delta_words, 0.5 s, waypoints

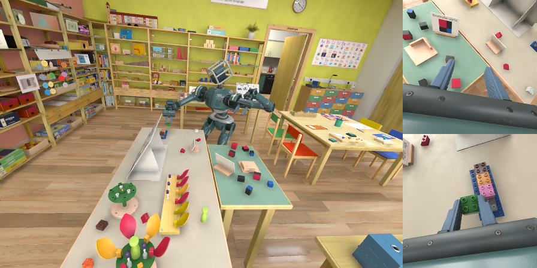R -249 602 1411, 4 71 -71, -100 1 -5, 30. L 324 392 1237, -52 67 -54, -71 1 70, 56. Base. Camera 695, 4 44 90, 100 -9 0

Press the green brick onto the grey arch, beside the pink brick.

R left 39 down 10 away 2 ccw 1 close 29 L right 0 B500500500
